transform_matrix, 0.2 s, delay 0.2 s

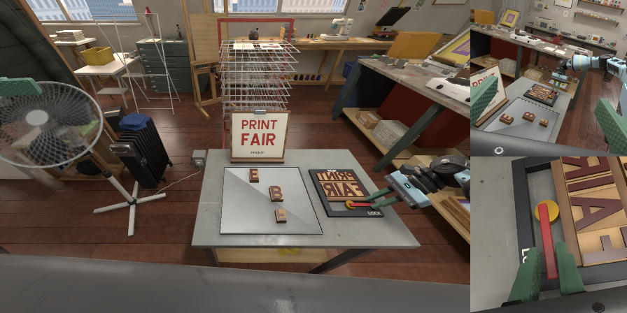R 427 -465 38, -6 61 -79, 100 9 -1, 18. L 275 291 456, 36 -93 -7, -93 -36 -1, 110. Base. Camera 123 4 543, 71 4 -71, 6 -100 0
right matrix: -0.068 0.996 -0.062 0.427 0.784 0.092 0.614 -0.465 0.617 -0.007 -0.787 0.038; gripper: 0.018
left matrix: 0.014 -0.935 0.356 0.275 -0.067 -0.356 -0.932 0.291 0.998 -0.010 -0.067 0.456; gripper: 0.110
base: 0.000 0.000 0.000

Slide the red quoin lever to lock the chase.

right matrix: -0.069 0.996 -0.061 0.439 0.784 0.093 0.614 -0.451 0.617 -0.006 -0.787 0.096; gripper: 0.058
left matrix: 0.014 -0.935 0.356 0.275 -0.067 -0.356 -0.932 0.291 0.998 -0.011 -0.067 0.456
